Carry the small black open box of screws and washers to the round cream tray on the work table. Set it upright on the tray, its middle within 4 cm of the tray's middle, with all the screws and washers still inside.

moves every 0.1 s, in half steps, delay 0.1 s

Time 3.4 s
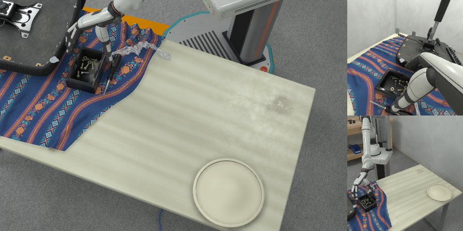C564 R439869495490590458403501524136t521488676i530645678m506645678r482646673l460644647e528731559

hold
hold
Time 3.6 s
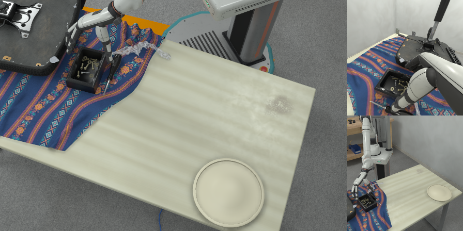C564 R439869495490590458403501525136t521488676i530645678m506645678r482646673l460644647e528731559

hold
hold
R501496504
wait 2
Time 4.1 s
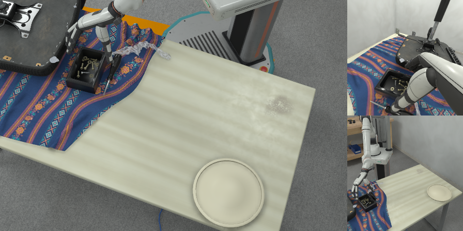C564 R439869495490590458403501525136t521488676i530645678m506645678r482646673l460644647e528731559

R502498502
hold
R500500502
R496512501
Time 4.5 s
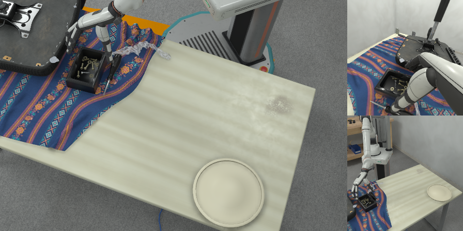C564 R439869495490590458403501525136t521488676i530645678m506645678r482646673l460644647e528731559

R489526498
R486538493
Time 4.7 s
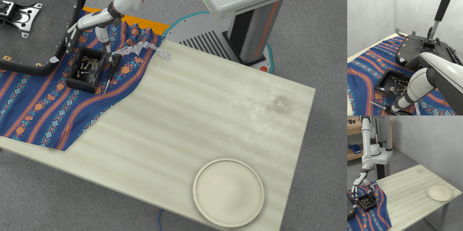C564 R438871495490590458403501524136t521488676i530645678m506645678r482646673l460644647e527732558

R488546490t500503500i500497500m500497500r500497500l500498501
R489546488t500505501i500498501m500499500
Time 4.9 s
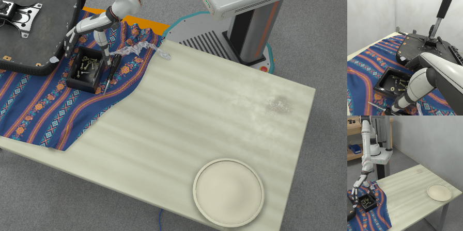C564 R436876494490590458403501524135t521488676i530645678m506645678r482645673l460644648e524734556

R493540487t500501500r500499500l500501500
R497526488t500503500i500496500m500496500r500497500l500499501
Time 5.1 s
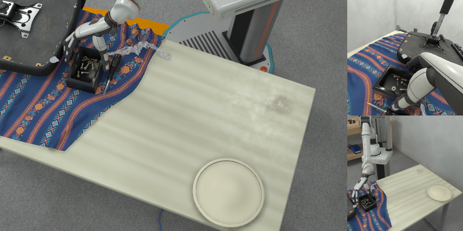C564 R435881492490590458403501524130t522492677i530643678m506644678r482643673l460642648e521738553

R501514494t500510502i500495501m500497500l500497501
Rt500523503i500490502m500494501
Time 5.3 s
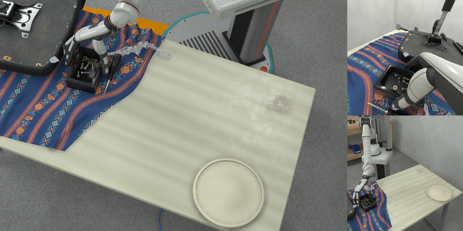C564 R435884491490590458403501524126t522493677i530640679m506642678r482642673l460642649e519741551

Rt500527502i500488502m500493500r500496500l500503499
R500498502t500517501i500492501m500495500l500498502
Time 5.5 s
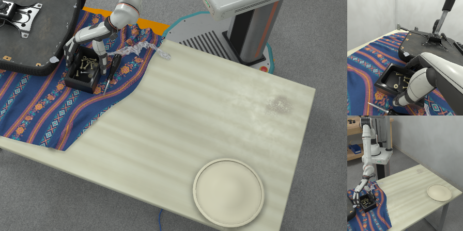C564 R435884491490590458403501524113t522503679i530637680m506639678r482640673l460641649e518741551

Rt499515501i500491501m500497500l501501500
Rt499519500i500488501m500497500
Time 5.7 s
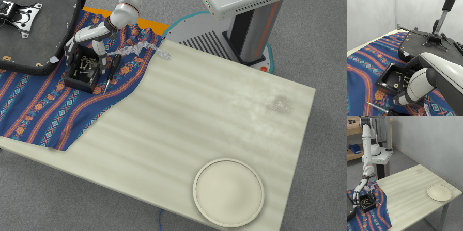C564 R435884491490590458403500525109t523505679i530636680m506636678r482637673l459644648e518741551

Rt498523500i500487501m500495500r500498500l501496502
Rt498525499r500497500
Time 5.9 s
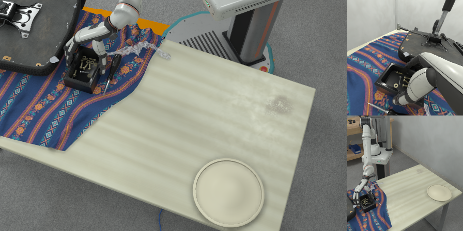C564 R435884491490590458403500525108t523505679i530635679m506635678r482637673l460644648e519741551

Rt498526499i499486501m500494500r500497500
Rt498528499i500485501r500498500
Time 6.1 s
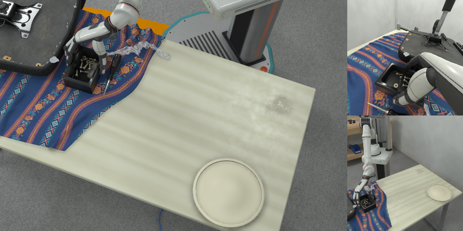C564 R435884491490590458403500524108t524505678i530634679m506634678r483635673l460643648e518741550

Rt498529499i500484501m500493500r500498500l501496502
hold
